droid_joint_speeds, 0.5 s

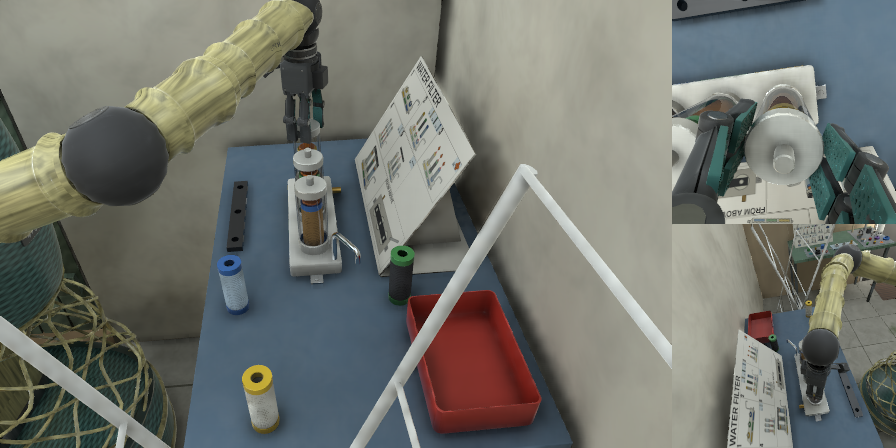R joints 112 3 86 79 -68 -91 -89, 701 251 193, 0 1 -100, 25 97 1, 56. Torso joints 440. Camera 870 -714 721, -9 77 -63, 100 9 -3

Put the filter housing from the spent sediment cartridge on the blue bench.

[0.09, -0.01, -0.03, -0.04, 0.09, 0.00, 0.66, 0.62, 0.001]
